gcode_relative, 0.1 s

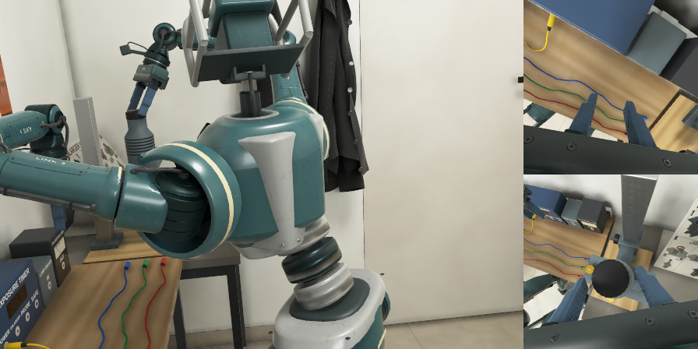R 487 -223 387, 25 44 -86, 87 -50 0, 70. L 419 139 219, 1 2 -100, 71 -70 0, 39. Base. Camera -408 815 562, 44 -85 -27, -89 -44 -7

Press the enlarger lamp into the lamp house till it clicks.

T1 G91 G1 X0.0 Y0.0 Z0.0 A0.0 B0.0 C0.0 S69.7
